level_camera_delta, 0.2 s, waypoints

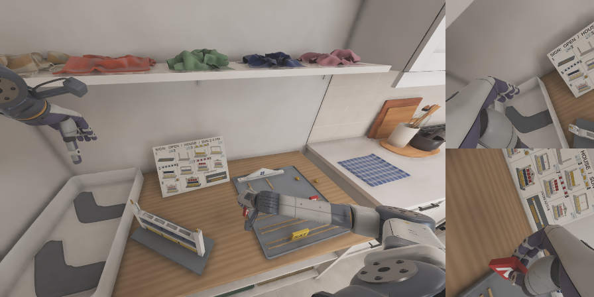R 115 628 413, 22 95 23, -72 0 69, 8, tips 15 36 124, 24 58 125, 6 58 125, -10 42 56, -22 42 51. L -386 234 342, 0 100 0, 37 0 -93, 96, tips 15 12 123, 21 -106 124, 4 -106 125, -13 -107 122, -28 -104 102. Base. Head -22 35. Camera 745, 0 57 82, 100 0 0

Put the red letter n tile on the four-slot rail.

R438476489500467501492t502512496i499494498m500495498r500501499l501499501 L500500500 B500500500
